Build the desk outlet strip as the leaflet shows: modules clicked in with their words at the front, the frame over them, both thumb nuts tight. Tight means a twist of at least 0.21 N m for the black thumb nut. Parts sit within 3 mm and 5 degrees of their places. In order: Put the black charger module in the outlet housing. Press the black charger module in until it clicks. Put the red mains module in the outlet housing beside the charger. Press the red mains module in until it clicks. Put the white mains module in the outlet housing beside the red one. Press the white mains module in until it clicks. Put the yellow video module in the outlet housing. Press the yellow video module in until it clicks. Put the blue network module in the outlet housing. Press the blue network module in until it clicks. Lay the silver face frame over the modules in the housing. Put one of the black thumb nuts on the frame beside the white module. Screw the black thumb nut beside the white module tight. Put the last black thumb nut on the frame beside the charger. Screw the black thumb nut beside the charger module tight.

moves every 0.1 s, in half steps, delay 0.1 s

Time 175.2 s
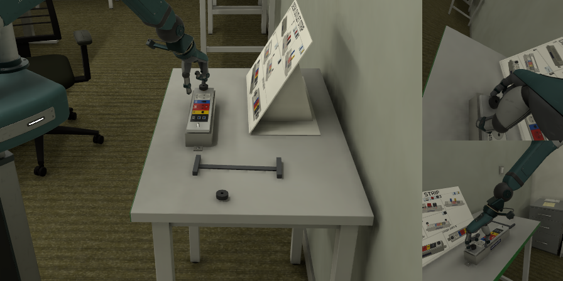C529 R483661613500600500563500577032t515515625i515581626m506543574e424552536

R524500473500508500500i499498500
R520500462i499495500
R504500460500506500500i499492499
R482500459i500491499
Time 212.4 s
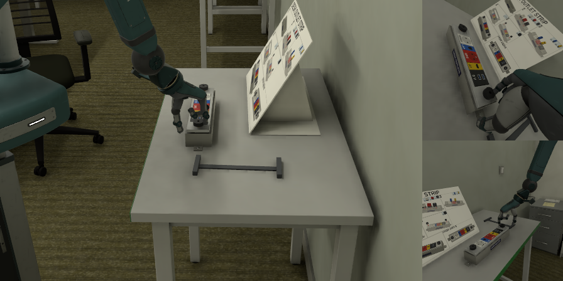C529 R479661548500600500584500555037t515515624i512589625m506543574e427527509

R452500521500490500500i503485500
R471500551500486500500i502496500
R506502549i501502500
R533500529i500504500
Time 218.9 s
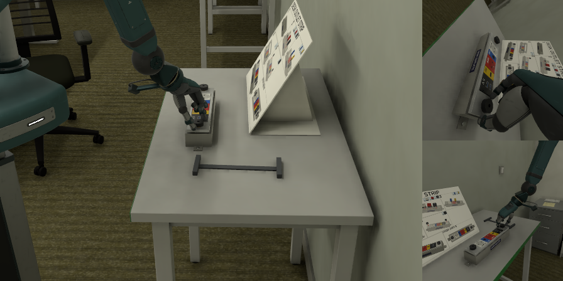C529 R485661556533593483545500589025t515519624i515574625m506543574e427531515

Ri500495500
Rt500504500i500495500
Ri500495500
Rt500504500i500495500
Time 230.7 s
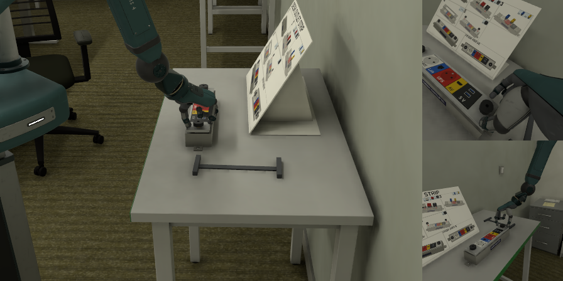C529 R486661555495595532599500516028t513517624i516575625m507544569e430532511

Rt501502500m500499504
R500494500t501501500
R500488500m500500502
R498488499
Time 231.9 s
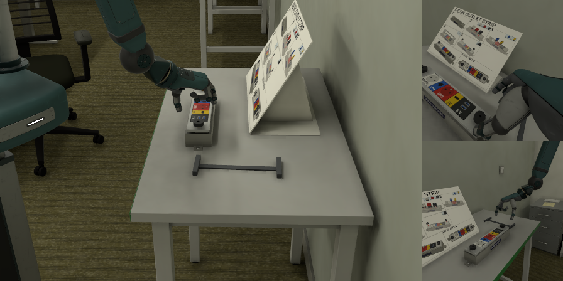C529 R483645553514589544597478514055t515500624i515595625m507544575e424523507

R477456487525500463500
R480462489520500472500
R488478493511500483500
hold
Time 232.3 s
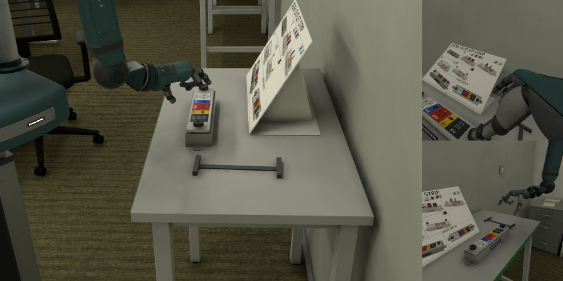C529 R480636551534575556588454509057t515498624i515596625m507544575e425524507

hold
hold
hold
hold
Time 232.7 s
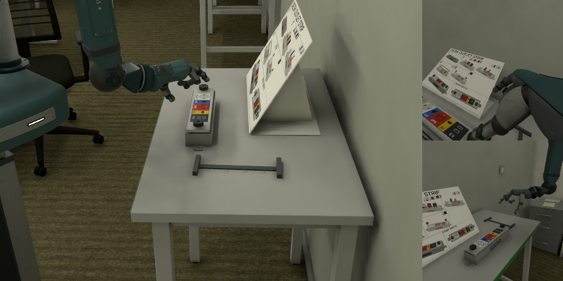C529 R480635551535574557588452509057t515498624i515596625m507544575e425524507

hold
hold
hold
hold
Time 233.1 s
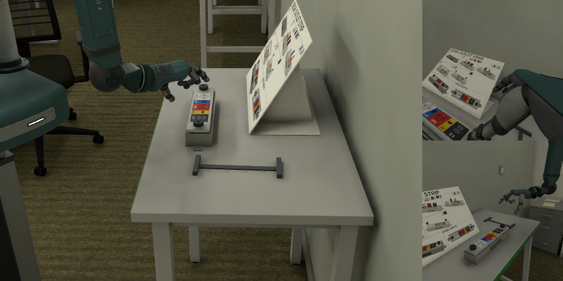C529 R480635551535574557588452509057t515498624i515596625m507544575e425524507

hold
hold
hold
hold
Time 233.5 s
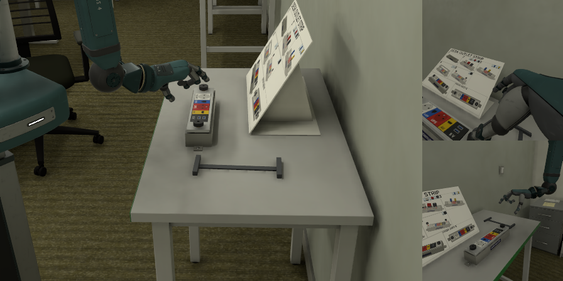C529 R480635551535574557588452509057t515498624i515596625m507544575e425524507

done
